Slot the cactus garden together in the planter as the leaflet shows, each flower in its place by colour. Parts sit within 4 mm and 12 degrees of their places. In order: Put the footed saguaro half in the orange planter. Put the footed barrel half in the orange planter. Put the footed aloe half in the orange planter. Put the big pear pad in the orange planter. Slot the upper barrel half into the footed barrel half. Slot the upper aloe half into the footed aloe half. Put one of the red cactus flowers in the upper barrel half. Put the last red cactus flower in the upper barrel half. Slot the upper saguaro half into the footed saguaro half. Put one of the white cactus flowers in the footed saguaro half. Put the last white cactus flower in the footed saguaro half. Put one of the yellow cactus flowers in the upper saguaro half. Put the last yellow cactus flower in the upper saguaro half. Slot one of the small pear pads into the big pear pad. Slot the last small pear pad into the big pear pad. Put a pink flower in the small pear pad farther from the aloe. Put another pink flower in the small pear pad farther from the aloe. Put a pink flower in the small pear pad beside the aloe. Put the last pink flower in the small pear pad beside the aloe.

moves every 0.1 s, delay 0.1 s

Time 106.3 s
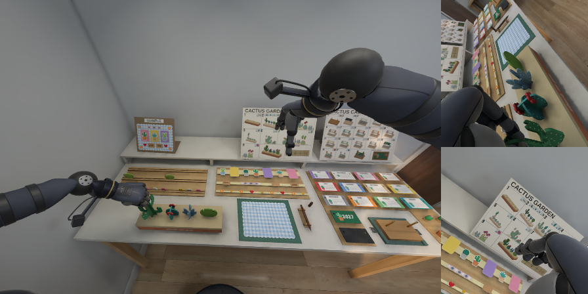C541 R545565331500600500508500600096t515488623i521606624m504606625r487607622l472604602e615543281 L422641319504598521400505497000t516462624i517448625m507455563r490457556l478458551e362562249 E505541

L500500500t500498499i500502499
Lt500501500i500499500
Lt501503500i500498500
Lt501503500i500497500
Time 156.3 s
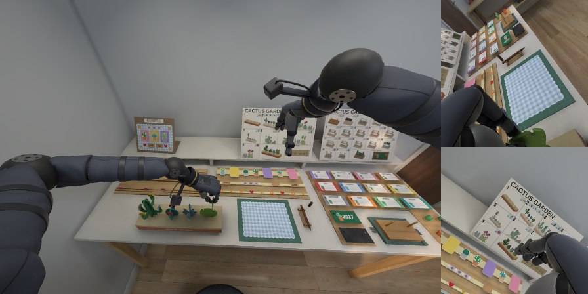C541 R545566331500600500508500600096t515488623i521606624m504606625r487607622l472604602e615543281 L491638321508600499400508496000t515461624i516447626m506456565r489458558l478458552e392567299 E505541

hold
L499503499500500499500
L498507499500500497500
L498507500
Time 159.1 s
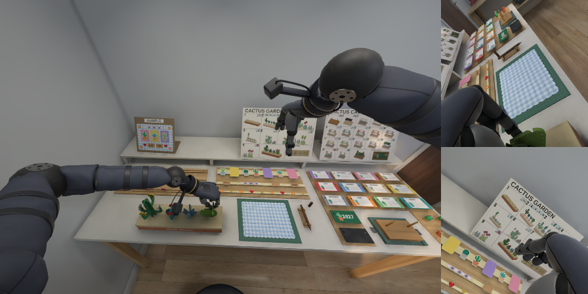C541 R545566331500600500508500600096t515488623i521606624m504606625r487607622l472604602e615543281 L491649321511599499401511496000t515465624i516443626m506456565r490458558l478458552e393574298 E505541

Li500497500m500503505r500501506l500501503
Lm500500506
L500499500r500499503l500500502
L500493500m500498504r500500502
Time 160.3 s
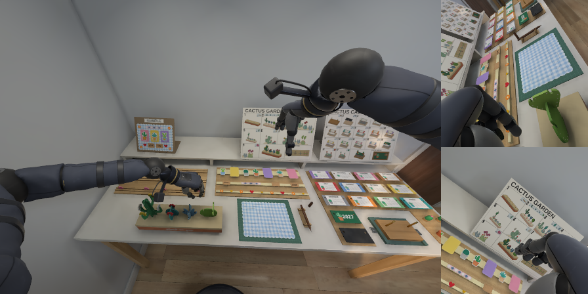C541 R545565331500600500508500600096t515488623i521606624m504606625r487607622l472604602e616543281 L471641330509600501403509477005t515468624i516438626m506456574r490460566l479461559e380567287 E505541

L453502522501482503500
L453502522501481503500
L452503521501481503500
L453503521501481503500
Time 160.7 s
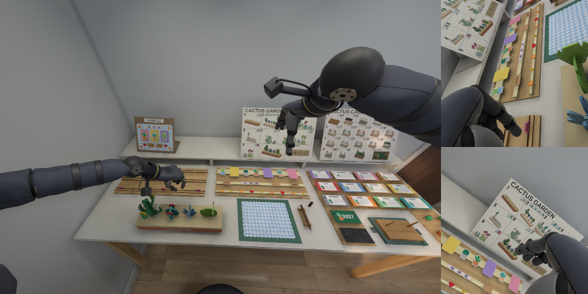C541 R545565331500600500508500600096t515488623i521606624m504606625r487607622l472604602e615543281 L450642340504600504413505451005t515468624i516438626m506456574r490460566l479460559e373564278 E505541

L453504522501482503500
L453505522501482504500e495494492
L453505522501481504500
L453504522501481503500
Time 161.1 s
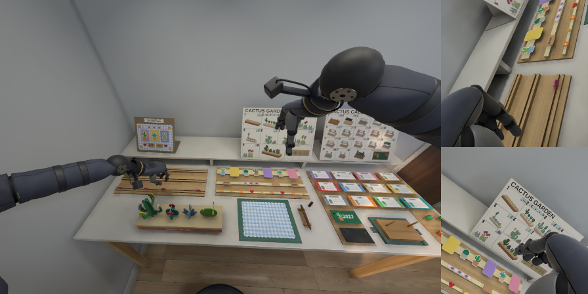C541 R545565331500600500508500600096t515488623i521606624m504606625r487607622l472604602e616543281 L429644350498600505429502429005t515468624i516438626m506456574r490460566l479460559e370562273 E505541

L453505521501482503500
L453506522501482503500
L453507522501481503500
L453507522501481504500
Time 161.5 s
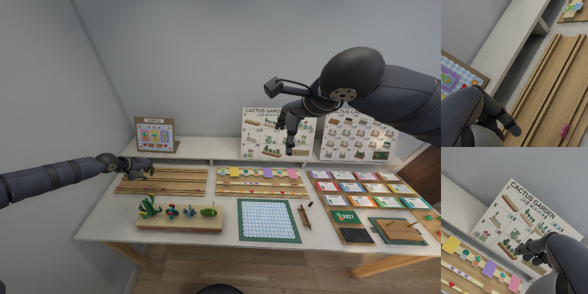C541 R545565331500600500508500600096t515488623i521606624m504606625r487607622l472604602e615543281 L409646359493600505452501412005t515468624i516438626m506456574r490460566l479460559e369562272 E505541

L454507522501482504500
L454509522501482503500e508503514
L453510522501481503500
L454511522501483503500
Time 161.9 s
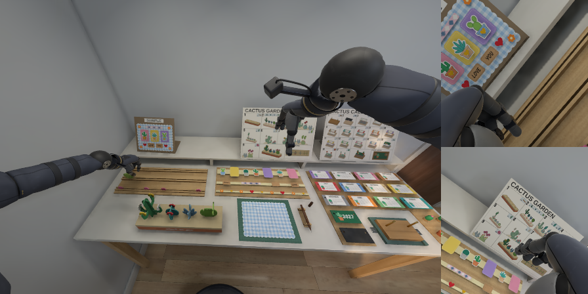C541 R545565331500600500508500600096t515488623i521606624m504606625r487607622l472604602e615543281 L388650368487599503478500402005t515468624i516438626m506456574r490460566l479460559e372565275 E505541

L455514521501486503500
L462516519501490502500
L471518514500495502500
L484518508
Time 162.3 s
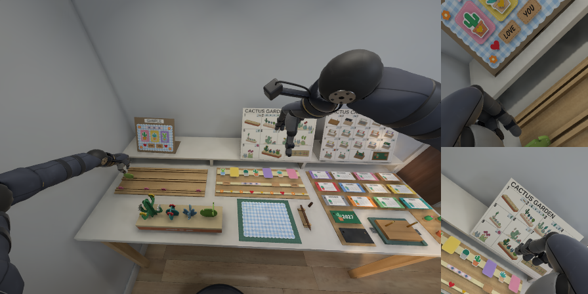C541 R545566331500600500508500600096t515488623i521606624m504606625r487607622l472604602e616543280 L369656377484599500499500400005t515468624i516438626m506456574r490460566l479460559e378570283 E505541

L494516503
L499510501
hold
hold
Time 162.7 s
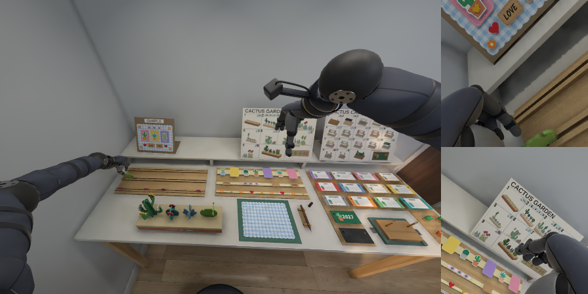C541 R545566331500600500508500600096t515488623i521606624m504606625r487607622l472604602e616543280 L364662379483599500501500400005t515468624i516438626m506456574r490460566l479460559e382576286 E505541

hold
L501508500501500500500
L501516500501499500500
L501517500
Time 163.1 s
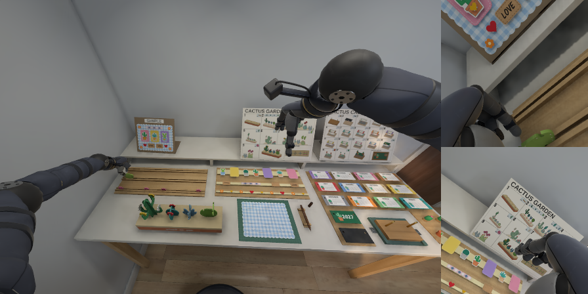C541 R545566331500600500508500600096t515488623i521606624m504606625r487607622l472604602e615543281 L365665379483599501501501400005t515468624i516438626m506456574r490460566l479460559e383577287 E505541

L500513500
L500507500
hold
hold
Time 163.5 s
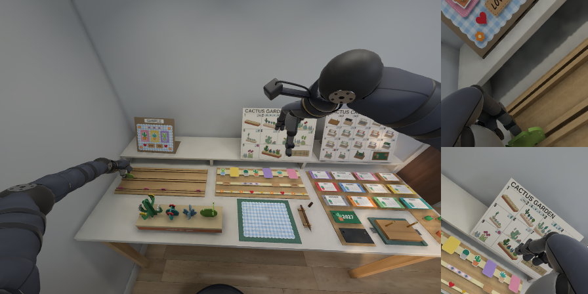C541 R545566331500600500508500600096t515488623i521606624m504606625r487607622l472604602e616543280 L365669379483599501501501400005t515468624i516438626m506456574r490460566l479460559e386581288 E505541

hold
Lt500497501i500506500
Lt500496501
Lt500496500i500507499
Lt500494499i501507499
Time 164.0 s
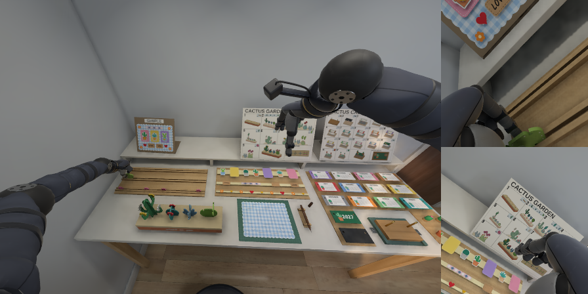C541 R545566331500600500508500600096t515488623i521606624m504606625r487607622l472604602e616543280 L365669379483599501501501400000t515465625i516443626m506456574r490460566l479460559e386581288 E505541

L500498500t500494500
L500493500
L501487499t501497499i501503499
L510481495500502500500t501494497i501507497m500500497r500500497l500500498e485477493
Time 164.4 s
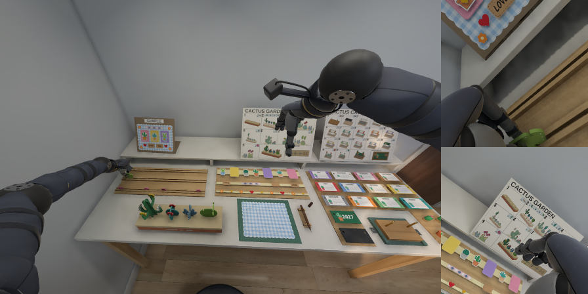C541 R545566331500600500508500600096t515488623i521606624m504606625r487607622l472604602e616543280 L365667379483598501501501400000t515462625i516446626m506456574r490460566l479460559e385580288 E505541

L521479489500504500500
L532480482500509499500t500491497i501510497m500500497r500500497l501500497
L540482478500513499500t501491498m500500497r500500497
L543485477500516499500m500500497r500500497l501499498
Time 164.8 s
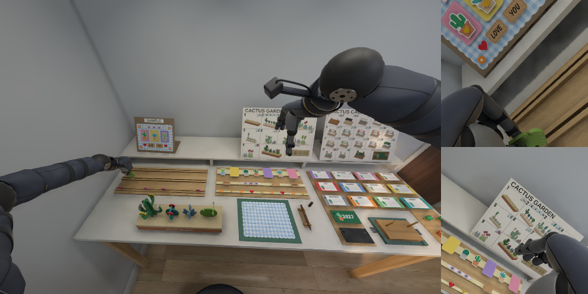C541 R545565331500600500508500600096t515488623i521606624m504606625r487607622l472604602e615543280 L375658374483599503492502400000t515462624i516447626m507456571r490460563l479460556e377570282 E505541

L543486478500518498500m500500497l500500498
L543487479500519498500m500500497r500500497l500500498
L543487479501519498500e492490488
L543488478500519498500m500500497r500499498l500499498
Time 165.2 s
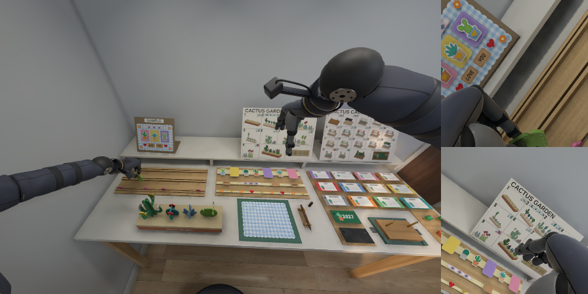C541 R545565331500600500508500600096t515488623i521606624m504606625r487607622l472604602e615543281 L394652365486599508466503406000t515462625i516447626m507456567r490460560l479460554e371565274 E505541

L543489478500519499500
L543489478500519499500
L542489478500519498500m500499499r500499499
L542489479500519498500
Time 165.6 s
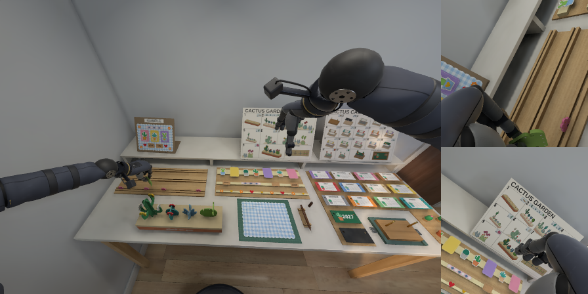C541 R545566331500600500508500600096t515488623i521606624m504606625r487607622l472604602e615543281 L412647356490599512441504419000t515462625i516447626m507456565r490459558l479459552e369562270 E505541

L543490479500519499500
L543490479500518499500
L543490478500518498500e502497505
L543490478501519498500e504495509
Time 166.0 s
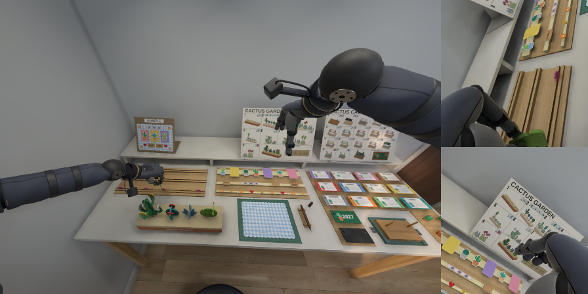C541 R545566331500600500508500600096t515488623i521606624m504606625r487607622l472604602e615543281 L430643346495599515421505438000t515462625i516447626m507455564r490459558l479459552e368562270 E505541

L543491479501519499500e504498509
L542491479500518499500e506502511
L542492478500518499500e508502514
L543493478500518498500e510501517
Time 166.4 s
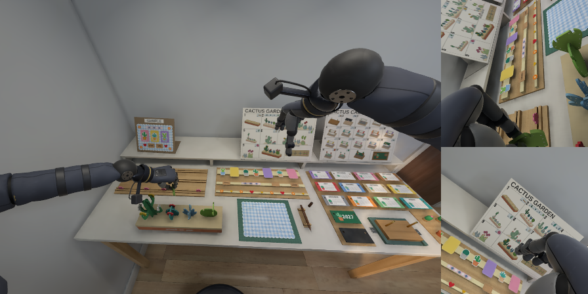C541 R545566331500600500508500600096t515488623i521606624m504606625r487607622l472604602e615543281 L449639337501599516408507463000t515462625i516447626m507455564r490459558l479459552e370561274 E505541

L543493478500518498500e513502520
L544493478500518499500e514500522
L544494478500516499500
L540496480500511499500
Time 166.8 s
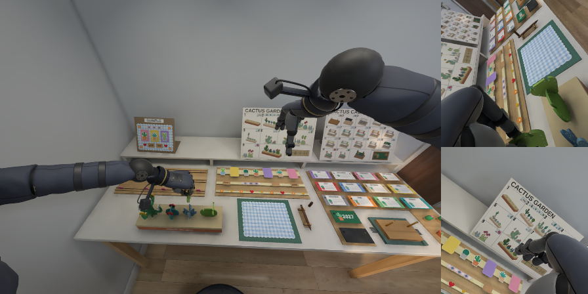C541 R545565331500600500508500600096t515488623i521606624m504606625r487607622l472604602e615543281 L468636327507598516401509489000t515462625i516447626m507455564r490459558l479459552e376561282 E505541

L533501483500506500500
L521506489
L509510495
L502507498500500499500
